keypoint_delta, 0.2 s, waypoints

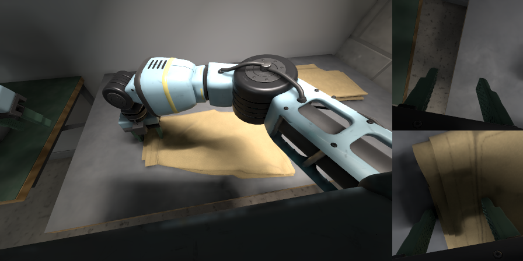R -166 430 281, 6 100 0, 99 -6 15, 66. L -429 287 226, -5 97 25, 99 1 15, 55. Base. Head -9 54. Camera 1244, 0 81 58, 100 0 0

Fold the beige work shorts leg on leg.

R504503501510500502490501498 L500500500 B500500500 E500500
